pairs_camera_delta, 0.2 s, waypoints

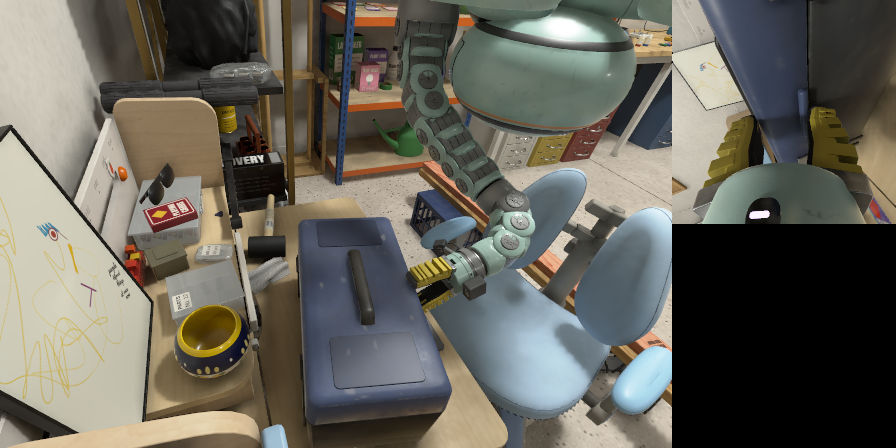R 149 124 644, -91 40 -12, 24 73 63, 49. Camera 649, 6 -78 -63

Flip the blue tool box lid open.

position x=+1 y=-19 z=-14 rotation rx=+0.7 ry=+2.4 rz=-3.5 grip=-9
